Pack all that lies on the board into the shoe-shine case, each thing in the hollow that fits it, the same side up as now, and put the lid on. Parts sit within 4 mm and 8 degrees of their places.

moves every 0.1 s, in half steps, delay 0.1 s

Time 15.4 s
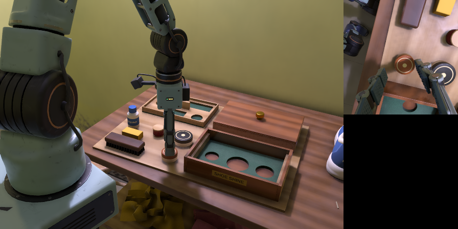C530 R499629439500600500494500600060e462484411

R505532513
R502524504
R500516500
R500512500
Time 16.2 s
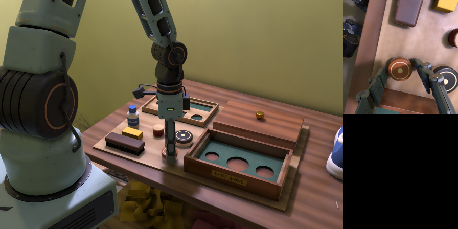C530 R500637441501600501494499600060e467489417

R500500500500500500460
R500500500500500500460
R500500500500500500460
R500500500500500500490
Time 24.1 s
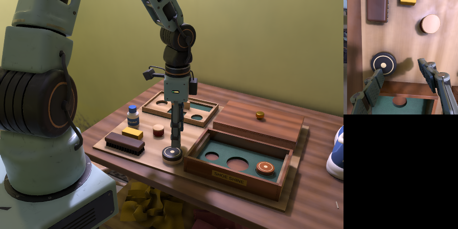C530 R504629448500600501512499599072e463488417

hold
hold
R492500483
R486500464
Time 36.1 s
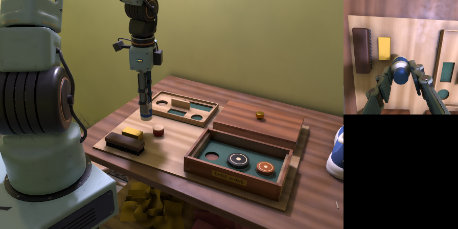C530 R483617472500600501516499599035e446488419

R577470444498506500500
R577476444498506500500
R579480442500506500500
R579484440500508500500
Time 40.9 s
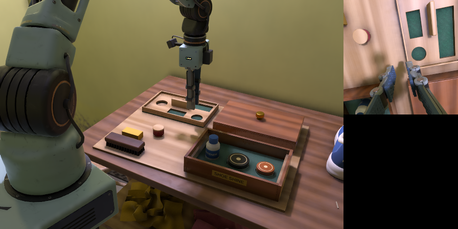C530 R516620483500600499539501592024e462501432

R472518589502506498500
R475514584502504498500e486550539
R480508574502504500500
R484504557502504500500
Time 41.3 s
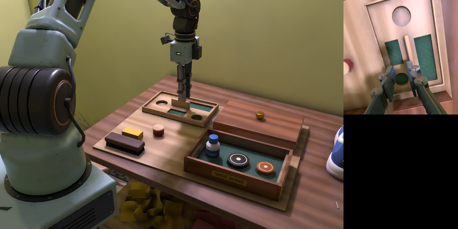C530 R510624502500600500544500590024e460512442

R490502539
R496502518
R499500506
hold
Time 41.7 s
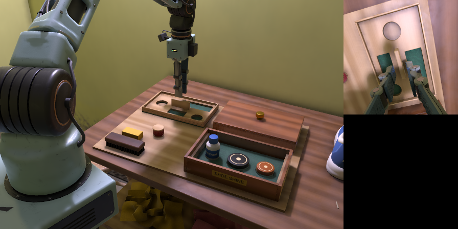C530 R508624509500600500545500589024e459518445

hold
R500522498
R500544496502502500500
R500548498
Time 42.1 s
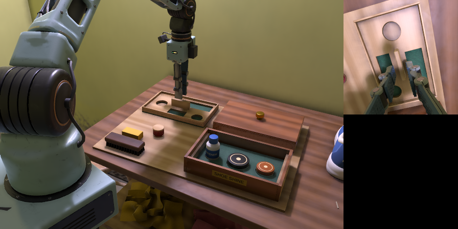C530 R508627509500600500545500589024e459518446

R500536500
R500524500
R500518498
R500508500
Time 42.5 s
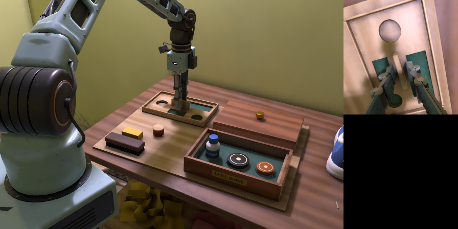C530 R508635509500600501546499589024e460522447

hold
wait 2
R500500500500500500476
hold
hold
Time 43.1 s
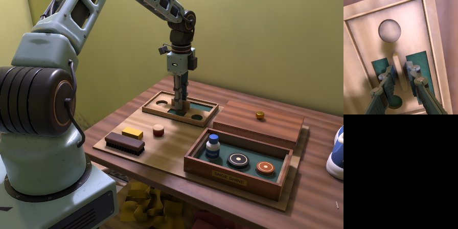C530 R508635509500600501546499589024e461523448

hold
hold
hold
hold
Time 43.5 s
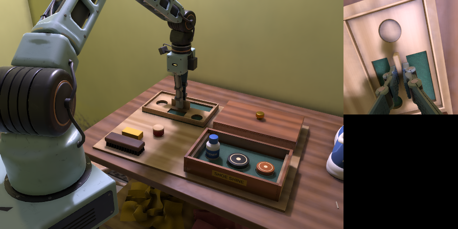C530 R508635509500600501546499589009e461523448

hold
R500486500
R500470496
R508450483
R516440466
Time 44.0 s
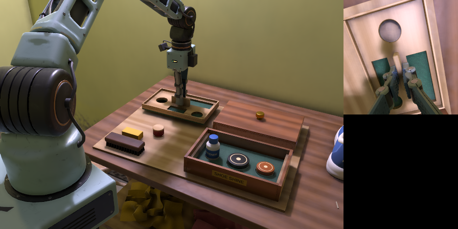C530 R508631508500600501546499589009e460521447

R528438443
R537446424
R542456412498500502500
R544464406
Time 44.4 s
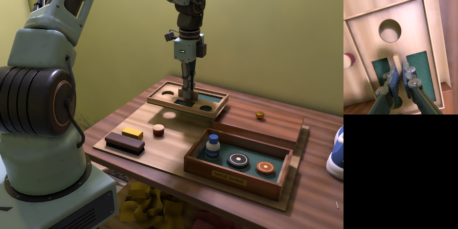C530 R515619494500600502546498589009e461508439

R544472406
R547476405e512464463
R547480403
R547484403
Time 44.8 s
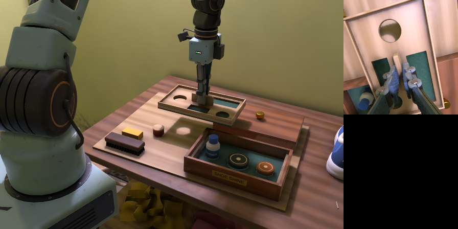C530 R525613473500600501546499589009e464498429

R545490402
R545492402
R547496403
R545500404
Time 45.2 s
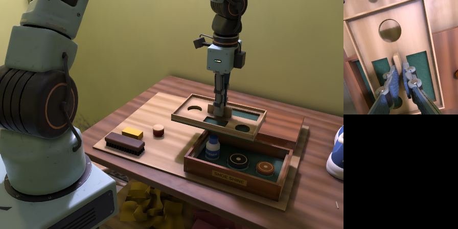C530 R535611451500600501545499589009e469492420

R542504412
R534506425
R526508445
R518508464
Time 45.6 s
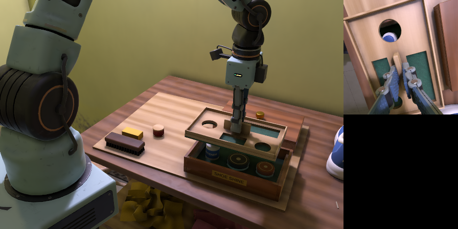C530 R544612433500600501546499589009e476490413

R510504481
hold
hold
hold
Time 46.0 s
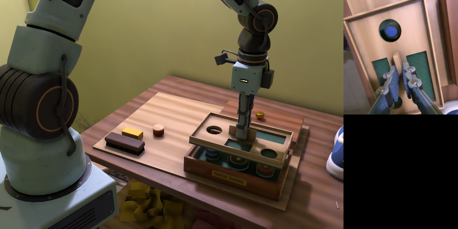C530 R546613429500600501546499589009e478490412

hold
R500514502496500500500
R502530502492500499500
R502532504492500499500
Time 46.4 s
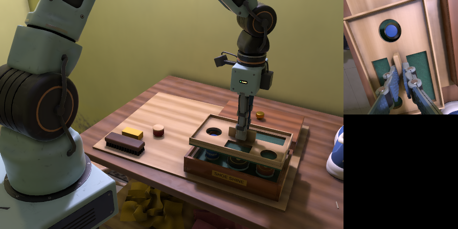C530 R546615430500600499546501589009e478491413

R500526504494500499500
R498520502
R500516500
R500510502
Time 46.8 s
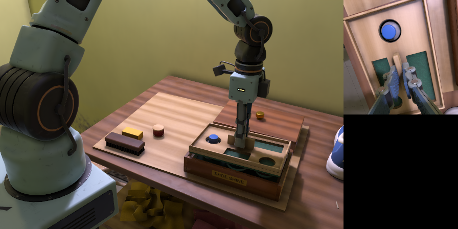C530 R546621430501600495546504589009e480495418

R498510504
R498514502504500500500
R500518498508500501500
R500516496508500501500
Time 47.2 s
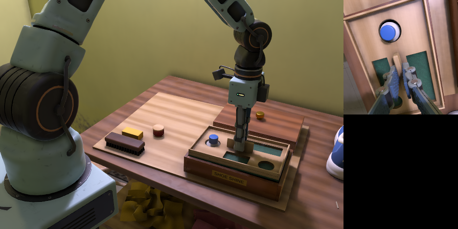C530 R546624430500600497545502589009e481496418

R500512496506500501500
R500506496
hold
hold
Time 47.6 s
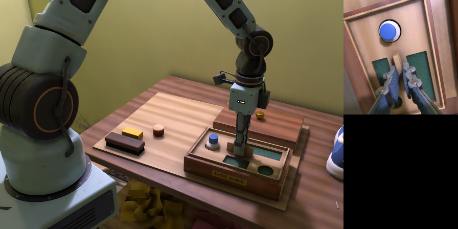C530 R546627430500600501545499589009e484496416

R500500500500500500510
R500500500500500500508
hold
hold
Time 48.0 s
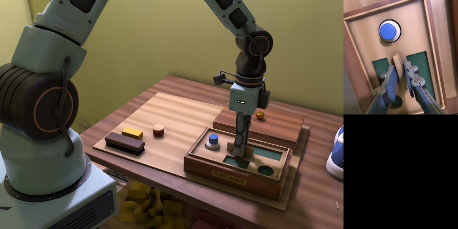C530 R546627430500600501545499589017e484496416

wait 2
R500488500
R500472500
R498452502
R489442509
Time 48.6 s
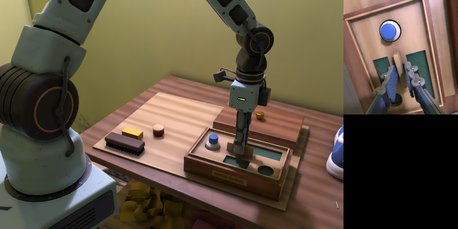C530 R546624430500600501545499589017e482494415

R461452530500498500500
R434472547500494500532
R421496558500492500500
R417512559498492502500
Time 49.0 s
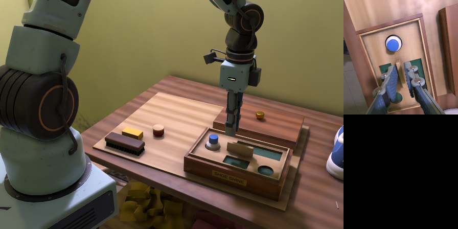C530 R538614436501600501543499590017e473488412

R417520559500492502500e457502523
R419524560500492500500e459504524
R419526558500494500500e463506522
R421528558500494500500
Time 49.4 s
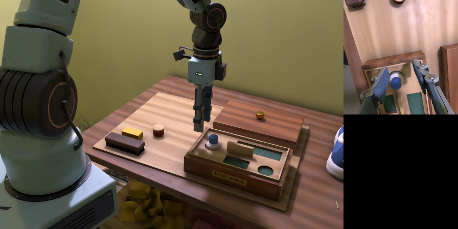C530 R519617449500600500538499593049e463488417

R419528558500492500500
R421526558500492502500
R430522553502494502500
R439518546502494500500
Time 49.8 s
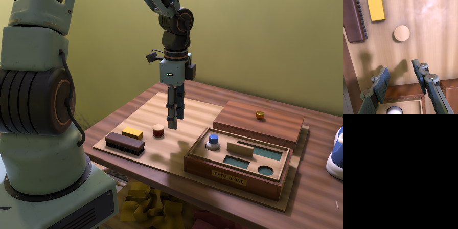C530 R502623462500600500533500594049e455490422

R452512535
R467506525500496500500
R485502512
hold
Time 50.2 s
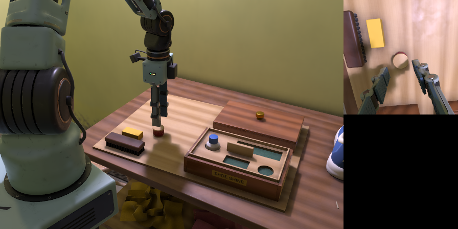C530 R491626470500600500530500596049e450492425

hold
R498518500
R498534500502500502500
R500534500
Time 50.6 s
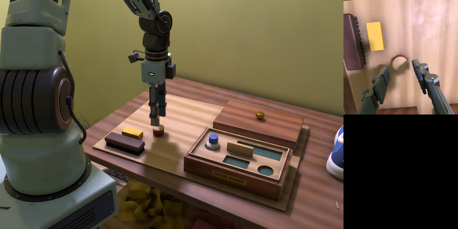C530 R490628471500600500529500596049e450493426

R500526498
R498518500
R500512500
R502506500
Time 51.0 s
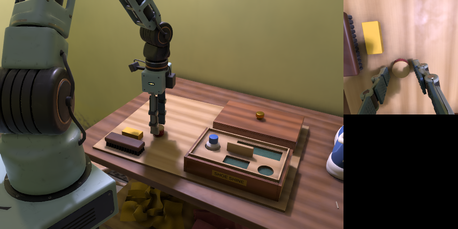C530 R490634471499600501529499596049e452496429

hold
hold
hold
R500490500
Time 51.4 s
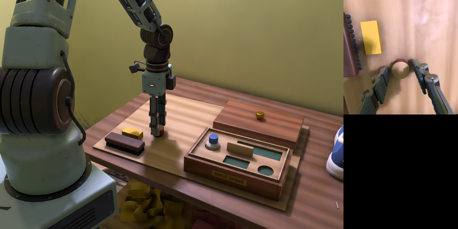C530 R490635471499600501529499596049e453496430

R498478500
R498462500500498498500
R500454500
R498466502502494498500
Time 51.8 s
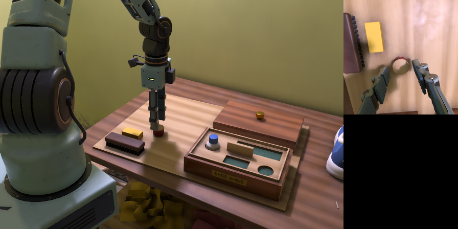C530 R490629471500600501528499596049e451494427

R498484502502492498500
R498494502
hold
hold
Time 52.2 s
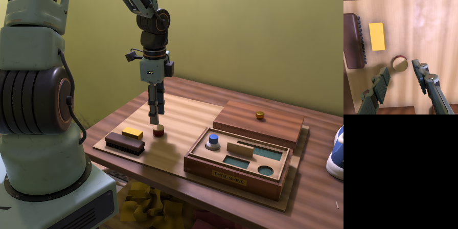C530 R489625471501600502525497597049e450491424

R500502500500500498500
hold
R500500500500500500500
R502502500
